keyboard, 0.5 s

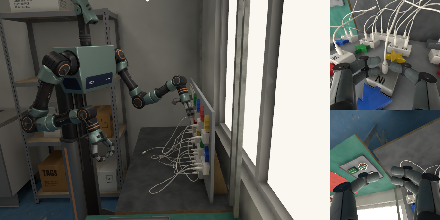R -293 520 1035, 34 93 -16, 41 0 91, 22, tips 0 -20 129, 12 19 131, -12 19 131. L 140 433 1363, 25 87 -42, 7 42 90, 18, tips 0 18 130, 12 -16 130, -12 -16 130. Base. Camera 740, -1 27 96, 100 3 0

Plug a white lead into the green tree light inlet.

L> a15 r12 w5 i1 e1 z4 thumb 0 -2 -1 index 0 2 -1 middle 0 2 0
